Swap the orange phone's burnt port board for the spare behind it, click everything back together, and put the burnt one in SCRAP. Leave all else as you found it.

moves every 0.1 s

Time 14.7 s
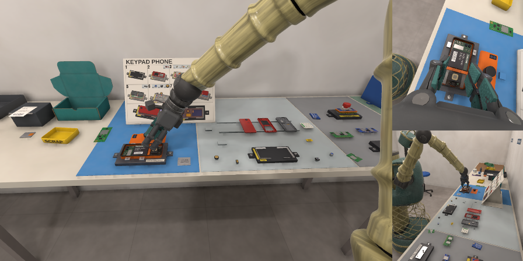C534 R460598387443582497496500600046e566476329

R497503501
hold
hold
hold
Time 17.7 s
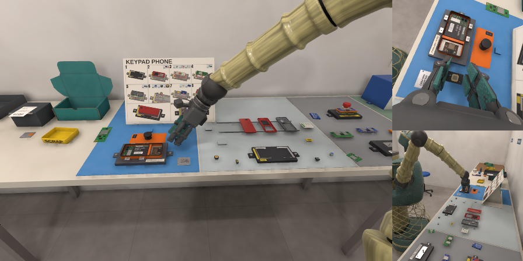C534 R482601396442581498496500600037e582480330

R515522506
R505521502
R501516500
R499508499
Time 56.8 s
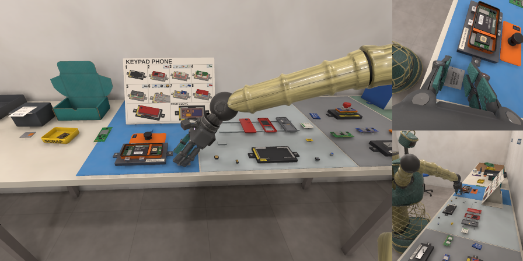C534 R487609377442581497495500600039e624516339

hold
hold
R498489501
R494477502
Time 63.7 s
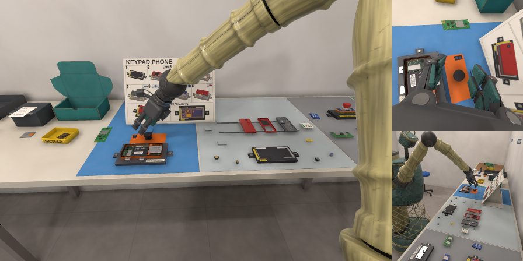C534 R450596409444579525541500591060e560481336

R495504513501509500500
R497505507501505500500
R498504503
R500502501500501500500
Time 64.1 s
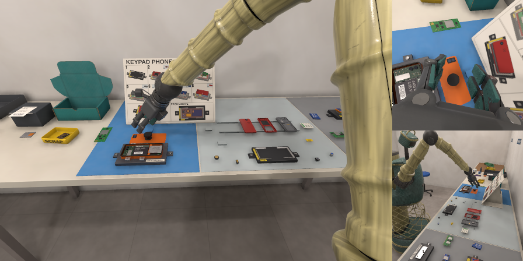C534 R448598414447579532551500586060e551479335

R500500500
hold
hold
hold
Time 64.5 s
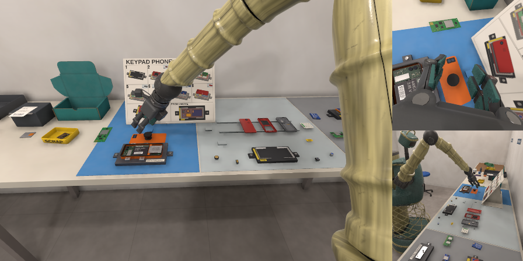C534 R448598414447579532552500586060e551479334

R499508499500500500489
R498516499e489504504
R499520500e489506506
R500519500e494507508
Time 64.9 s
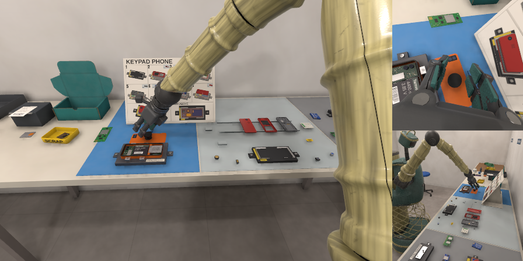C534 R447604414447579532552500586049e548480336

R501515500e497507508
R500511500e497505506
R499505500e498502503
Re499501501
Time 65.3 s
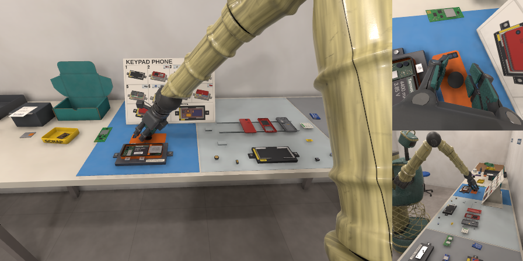C534 R447608414447579532552500586049e547482339

hold
hold
R500500499500500500478
hold
R500500500
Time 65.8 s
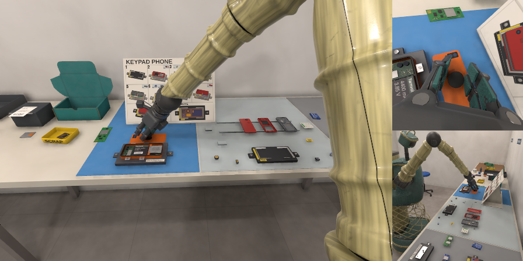C534 R447608413447579532552500586032e547482339

hold
hold
R500500500500500500494
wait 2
R500490499
R500479495
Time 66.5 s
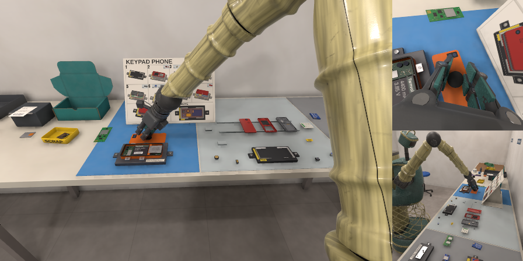C534 R447608414447579532552500586032e547482338

R500473484
R501476472
R501484462
R501493457
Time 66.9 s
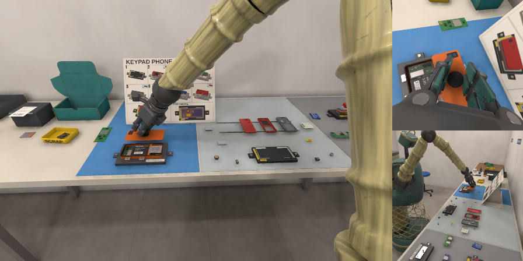C534 R448597403447579532552500585032e548473327

R501498462
R501501472
R501503482
R500504488
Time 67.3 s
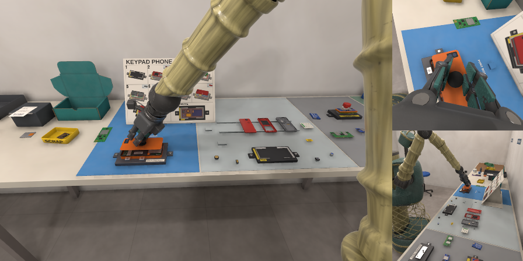C534 R448597391447579532552500585032e547468320

R500504493
R500503497
hold
hold
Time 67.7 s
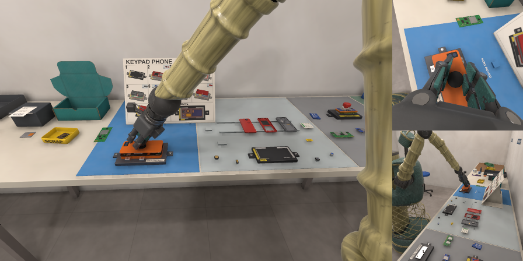C534 R448599388447579532552500586032e547468319

hold
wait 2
R499503500500499500500
R499505500
R500506500
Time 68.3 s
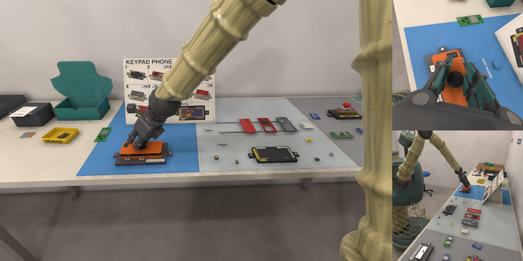C534 R448600388447579531551500586032e547469321

R500504500
R500503500
R500503500
hold
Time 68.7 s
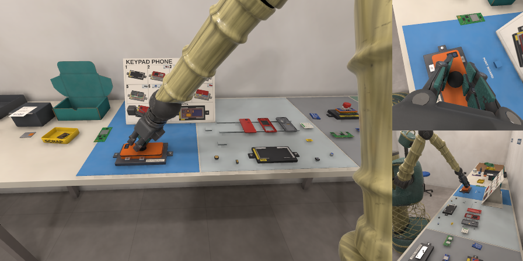C534 R448602388447579531551500586032e547470322

hold
R499504500
R499507500
R498510500
R498513501
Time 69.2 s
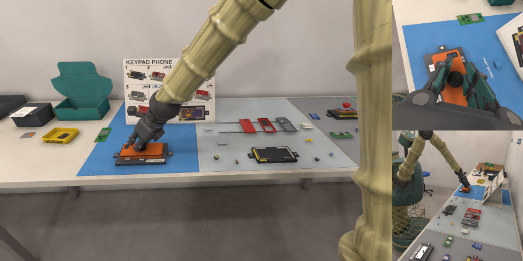C534 R448602389447579532551500586032e546470322

R498516501
R497518501
R497519502
R498518501
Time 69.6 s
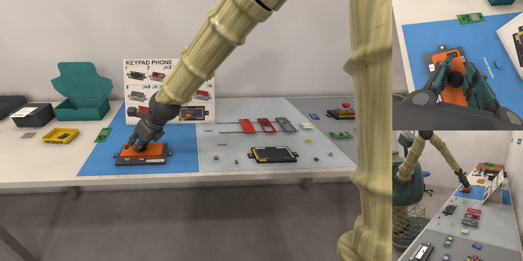C534 R448602389447579532551500586032e546470323

R498513501
R499507501
R499502500
R500498500
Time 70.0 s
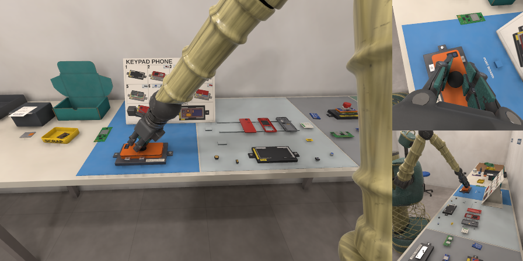C534 R448602388447579531551500586032e547470322

R500497500
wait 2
R500498500500500500538
R500499500
hold
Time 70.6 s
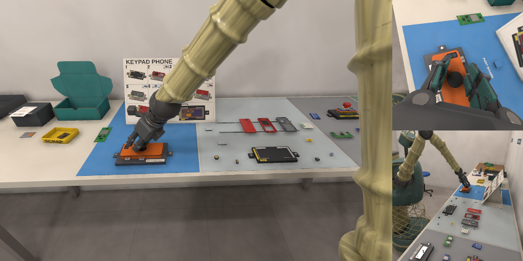C534 R448601388447579531551500586053e547470322

hold
hold
R500499499
R499488500
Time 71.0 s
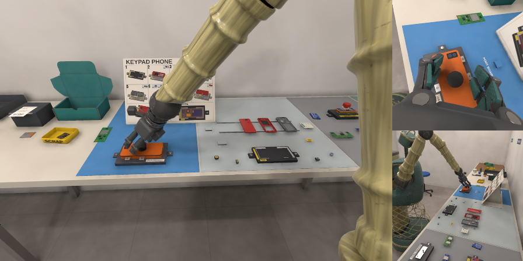C534 R448602388447579531551500586070e547470322

R500475499
R503463494
R508458489
R515459480
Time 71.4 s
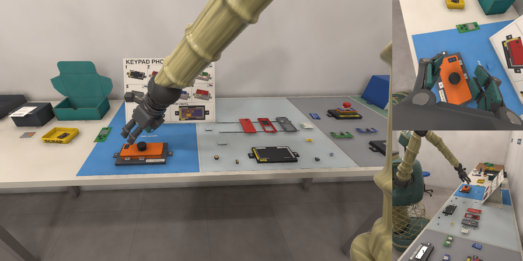C534 R449590387447579531551500586070e551463311

R521463471e531483459
R525468465e534485457
R526474466e533488459
R520483474e532495475
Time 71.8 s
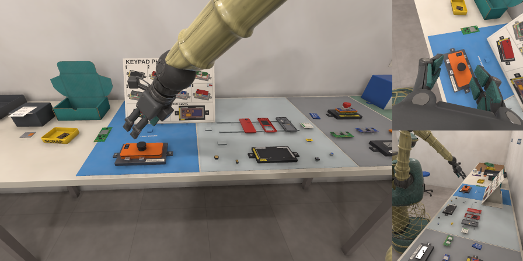C534 R460573373447579532551500586070e565457292

R513490483e534503495
R508494491499499500500e532507506
R504497495e521506506
R501499497e509503504
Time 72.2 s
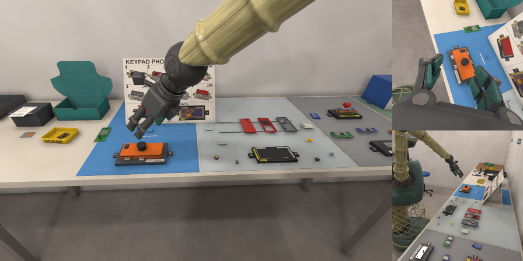C534 R464570367447579531551500586070e577458291

Re502501502
hold
hold
hold
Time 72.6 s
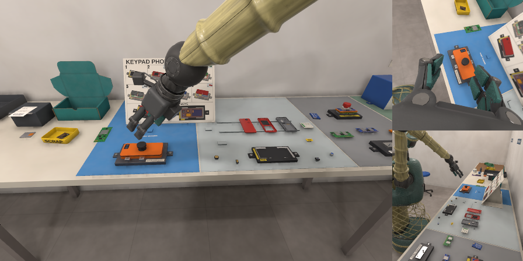C534 R464570367447579531550500586070e577459292

hold
hold
hold
hold
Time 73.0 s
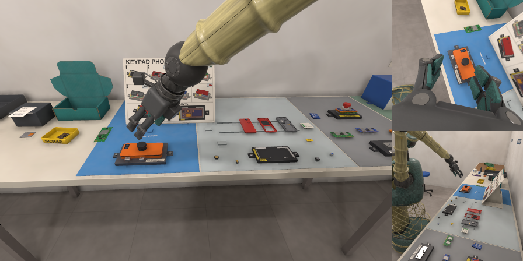C534 R464570367447579531550501586070e577459292

hold
hold
hold
hold
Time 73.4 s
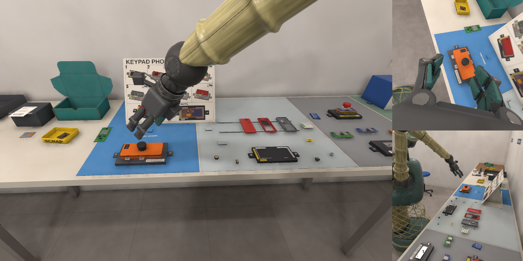C534 R464570367447579531550501586070e577459292

done
